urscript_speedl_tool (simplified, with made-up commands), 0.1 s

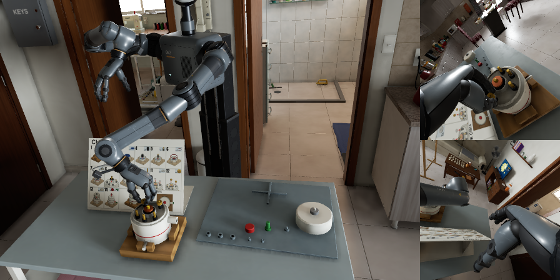R -411 427 1218, 0 100 0, -67 0 -74, 96, tips 17 -13 122, 29 106 123, 6 107 125, -18 107 121. L -299 719 907, -1 100 1, -97 -1 23, 12, tips 17 -32 124, 25 -60 124, 6 -62 125, -13 -40 67. Camera 1717, -4 48 88, 100 8 0

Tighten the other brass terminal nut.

right: speedl(in_tool([0.000, 0.000, 0.000, 0.00, 0.00, 0.00]), a=5)
right: rq_move(0)
right: set_thumb([0.000, 0.000, 0.000])
right: set_index([0.000, 0.000, 0.000])
right: set_middle([0.000, 0.000, 0.000])
right: set_ring([0.000, 0.000, 0.000])
left: speedl(in_tool([0.000, 0.000, 0.000, 0.00, 0.00, 0.00]), a=5)
left: rq_move(255)
left: set_thumb([0.017, -0.061, -0.017])
left: set_index([0.000, 0.000, 0.000])
left: set_middle([0.000, 0.031, -0.011])
left: set_ring([0.003, 0.001, -0.014])
